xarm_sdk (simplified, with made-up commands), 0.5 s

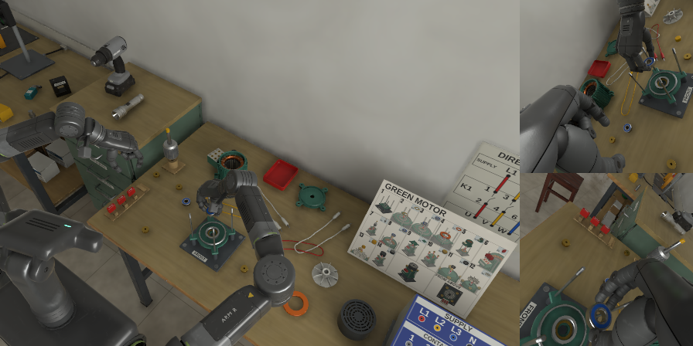R 524 41 196, -1 1 -100, 0 100 1, 28, tips 14 19 125, 24 62 125, 6 62 125, -10 42 58, -22 41 52. L 420 255 349, 0 0 -100, -82 57 0, 24, tips 16 -19 124, 15 -75 125, 6 -43 74, -10 -40 66, -22 -39 59. Base. Camera -36 -466 1225, 57 34 -75, 56 -83 5
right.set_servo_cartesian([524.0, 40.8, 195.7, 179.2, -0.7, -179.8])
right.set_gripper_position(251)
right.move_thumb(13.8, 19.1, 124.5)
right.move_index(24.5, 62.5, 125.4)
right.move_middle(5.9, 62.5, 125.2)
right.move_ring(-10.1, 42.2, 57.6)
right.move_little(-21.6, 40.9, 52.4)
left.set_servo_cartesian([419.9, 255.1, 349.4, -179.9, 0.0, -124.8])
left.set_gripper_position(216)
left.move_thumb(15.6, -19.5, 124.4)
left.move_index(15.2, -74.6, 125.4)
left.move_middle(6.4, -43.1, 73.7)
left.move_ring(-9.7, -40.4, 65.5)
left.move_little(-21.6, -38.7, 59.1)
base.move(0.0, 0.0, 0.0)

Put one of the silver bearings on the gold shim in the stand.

right.set_servo_cartesian([524.1, 40.5, 128.6, 178.9, 0.0, -180.2])
right.set_gripper_position(122)
right.move_thumb(14.9, 29.0, 122.6)
right.move_index(23.6, 58.0, 124.2)
right.move_middle(5.7, 57.9, 123.5)
right.move_ring(-10.5, 41.6, 58.1)
right.move_little(-21.3, 40.9, 52.4)
left.set_servo_cartesian([419.6, 254.2, 349.9, -179.9, 0.1, -124.8])
left.set_gripper_position(215)
left.move_thumb(15.5, -19.3, 124.4)
left.move_index(15.1, -74.5, 125.4)
left.move_middle(6.4, -43.1, 73.9)
left.move_ring(-9.8, -40.4, 65.6)
left.move_little(-21.4, -38.6, 59.0)
base.move(0.0, -0.1, 0.0)
